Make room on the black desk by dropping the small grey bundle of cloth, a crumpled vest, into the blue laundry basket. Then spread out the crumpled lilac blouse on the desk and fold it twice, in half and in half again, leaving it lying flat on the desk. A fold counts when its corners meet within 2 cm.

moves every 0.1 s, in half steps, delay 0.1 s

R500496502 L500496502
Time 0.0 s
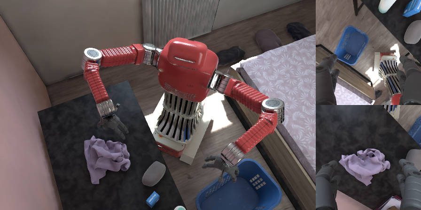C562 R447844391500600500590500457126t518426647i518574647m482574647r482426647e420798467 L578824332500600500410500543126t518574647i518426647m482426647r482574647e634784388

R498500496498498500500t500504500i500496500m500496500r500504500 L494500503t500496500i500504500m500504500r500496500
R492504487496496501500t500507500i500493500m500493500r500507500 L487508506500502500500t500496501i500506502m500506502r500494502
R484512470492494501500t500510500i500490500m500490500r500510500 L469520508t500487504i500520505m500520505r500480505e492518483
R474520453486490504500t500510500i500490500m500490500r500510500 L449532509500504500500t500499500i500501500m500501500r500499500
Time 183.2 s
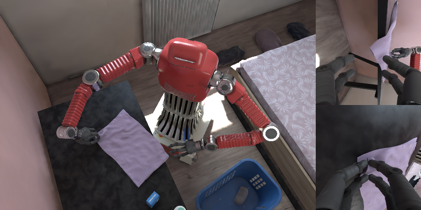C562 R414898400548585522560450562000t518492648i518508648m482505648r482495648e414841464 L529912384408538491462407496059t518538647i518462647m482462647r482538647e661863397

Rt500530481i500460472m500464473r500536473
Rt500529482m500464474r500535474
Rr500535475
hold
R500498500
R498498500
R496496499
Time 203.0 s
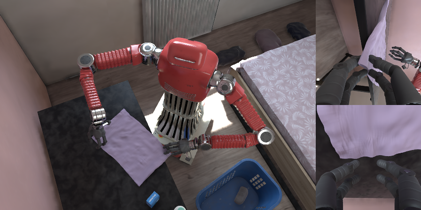C562 R422891386483594470571490430036t519474646i518526647m482526647r482474647e406834482 L519905382408537491463407497000t518505648i518491648m482492648r482507649e655870394

R582484431499500506500
R582488431499500506500e541490410
R582492431501500506500
R582494429501500506500
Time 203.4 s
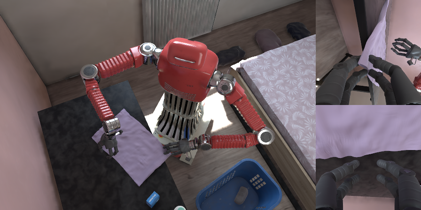C562 R439889371479593471571494430036t519474646i518526647m482526647r482474647e415832461 L519904382408537491463407497000t518505648i518491648m482492648r482507649e655870394

R580498429499500506500
R582498429499500506500
R580498433e573496422
R584498429499500504500e581494425
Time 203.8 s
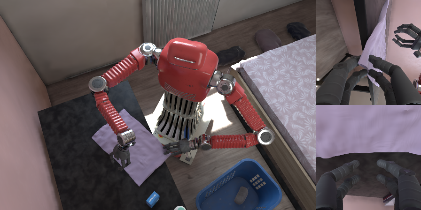C562 R456890355476593471571497430036t519474646i518526647m482526647r482474647e429832443 L519905382408537491463407497000t518505648i518491648m482492648r482507649e655870394

R580500429499500506500e588498430
R572504436
R569508443499500504500
R554514453
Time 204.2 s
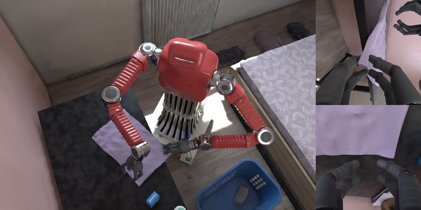C562 R473891340472592472571500430036t519474646i518526647m482526647r482474647e449833428 L519905382408537491463407497000t518505648i518491648m482492648r482507649e655870394

R540516465
R525512479
R515508490
R505502495
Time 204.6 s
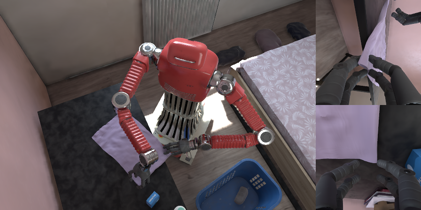C562 R479894334472592471571500430036t519474646i518526647m482526647r482474647e458835424 L519905382408537491463407497000t518505648i518491648m482492648r482507649e655870394

R502498500
hold
hold
hold
hold
